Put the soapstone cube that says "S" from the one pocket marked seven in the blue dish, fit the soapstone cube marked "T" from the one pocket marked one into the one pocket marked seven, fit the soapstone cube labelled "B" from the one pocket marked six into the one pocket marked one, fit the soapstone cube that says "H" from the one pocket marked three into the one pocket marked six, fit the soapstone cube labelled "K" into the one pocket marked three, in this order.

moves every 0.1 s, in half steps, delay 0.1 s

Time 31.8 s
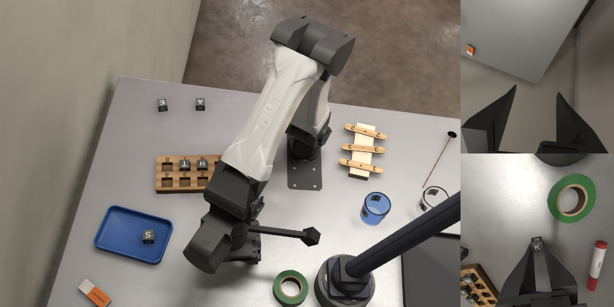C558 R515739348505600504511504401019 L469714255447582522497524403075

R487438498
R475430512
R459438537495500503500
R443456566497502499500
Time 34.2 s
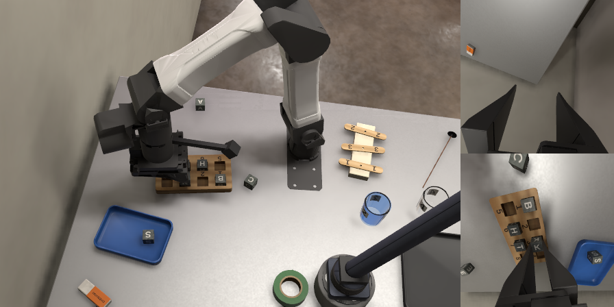C558 R483736385506600501510500400019 L469714255447582522497524403075

R504520495
R504520495
R505518497
R504514495
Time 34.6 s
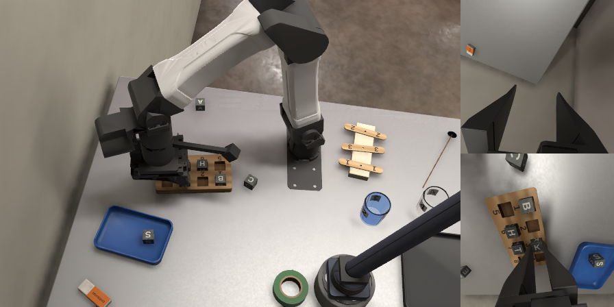C558 R483738385506600501510500401019 L469714255447582522497524403075

hold
hold
R504508495499500498511
hold
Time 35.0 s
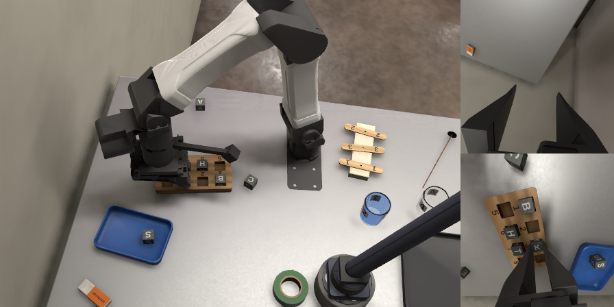C558 R483738385506600501510500401030 L469714255447582522497524403075

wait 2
R504502495
R502480495497500499500
R500454496497502504500
R500434509500506512500
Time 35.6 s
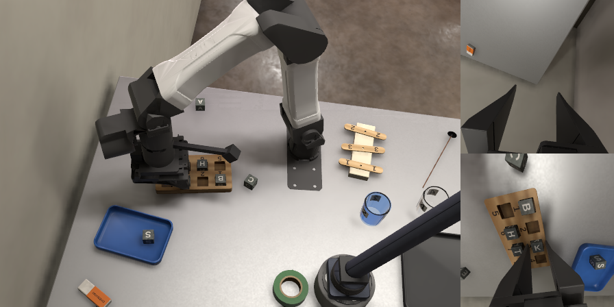C558 R484736385507600501510500400030 L469714255447582522497524403075

R503428526504510523540
R504432541506516540540
R505442554508522555540
R514454563507526562500
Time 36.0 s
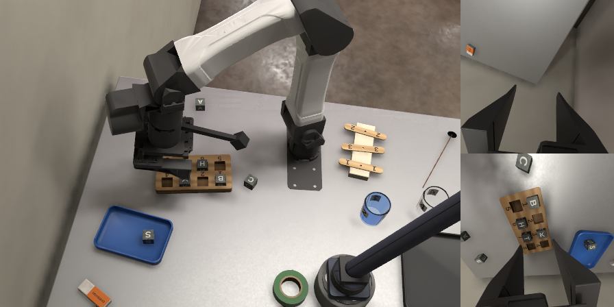C558 R484725390487599503502504400075 L469714255447582522497524403075

R521464566507526562500
R519470563508524560500
R519474558507522553500
R516478549506520544500
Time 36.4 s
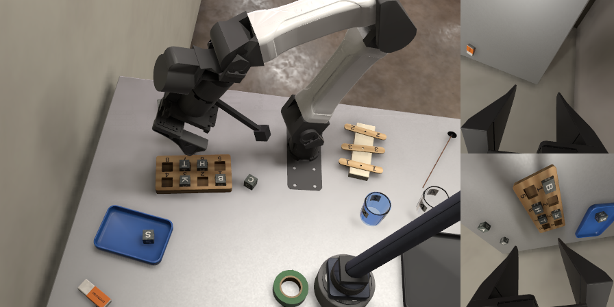C558 R486719400454588511487506401075 L469714256447582522497524403075

R513484541505516534500
R507492526503510521500
R504498516
R502502508502504503500
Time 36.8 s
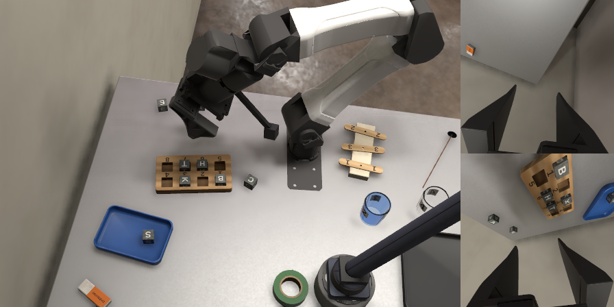C558 R488717405442580516480504402075 L469714255447582522497524403075

hold
hold
hold
hold
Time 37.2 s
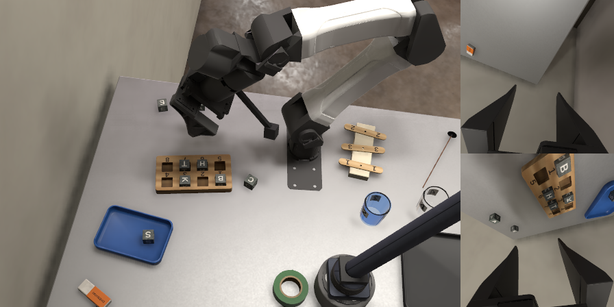C558 R488716406442579516479505402075 L469714255447582522497524403075

hold
hold
hold
hold
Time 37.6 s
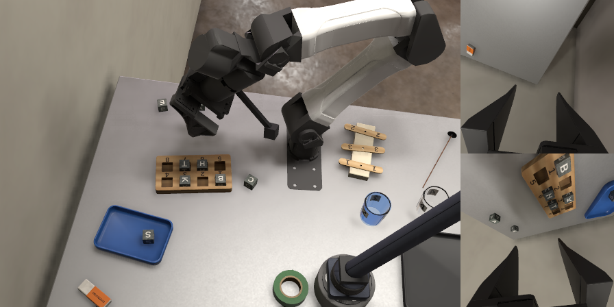C558 R488716406442579516479505402075 L469714255447582522497524403075

hold
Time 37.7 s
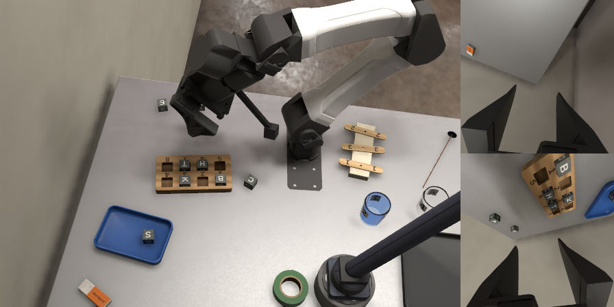C558 R488716406442579516479505402075 L469714255447582522497524403075

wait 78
R501502502
hold
hold
hold
hold
hold
hold
hold
hold
hold
hold
hold
hold
hold
hold
hold
hold
hold
hold
hold
hold
hold
hold
hold
hold
hold
hold
hold
hold
hold
hold
hold
hold
hold
hold
hold
hold
hold
hold
hold
hold
hold
hold
hold
hold
hold
hold
hold
hold
hold
hold
hold
hold
hold
hold
hold
hold
hold
hold
hold
hold
hold
hold
hold
hold
done
